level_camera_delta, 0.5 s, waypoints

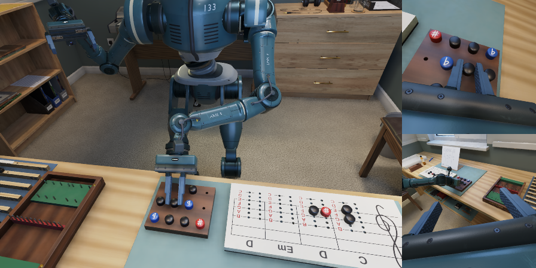R -425 250 785, 47 31 -83, -85 -10 -51, 110. L -105 544 392, -8 59 -81, -100 0 9, 22. Base. Camera 1349, -4 63 78, 100 6 0

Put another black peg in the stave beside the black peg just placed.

L500489500500500500478 B500500500
